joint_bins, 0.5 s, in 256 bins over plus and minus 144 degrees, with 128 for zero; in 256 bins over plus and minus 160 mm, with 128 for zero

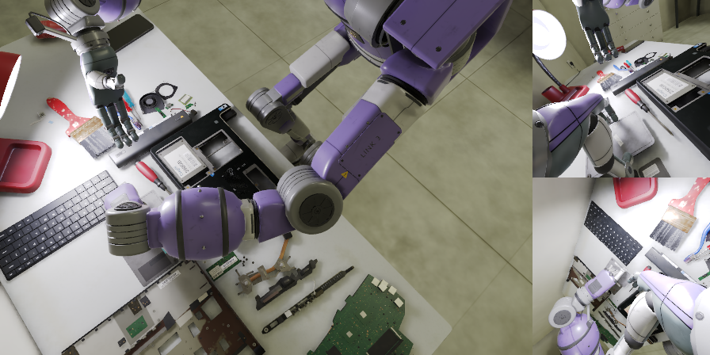R joints 73 50 -22 110 98 -73 115, 550 -108 206, 0 100 0, 26 0 -97, 96, tips 15 -35 107, 21 129 108, 4 128 110, -13 126 108. L joints 98 9 -49 57 75 -80 -58, 614 -18 18, -12 2 -99, 2 100 2, 40, tips 16 -10 114, 14 -86 114, 7 -44 64, -10 -42 57. Torso joints 102. Base. Camera 655 340 788, -35 -30 -89, -76 65 8

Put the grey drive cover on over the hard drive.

128 128 128 129 127 128 129 255 128 132 132 128 123 132 128 123 132 128 126 130 129 129 129 131 129 126 131 66 127 128 127 129 128 128 128 128 128 128 128 128 128 128 128 128
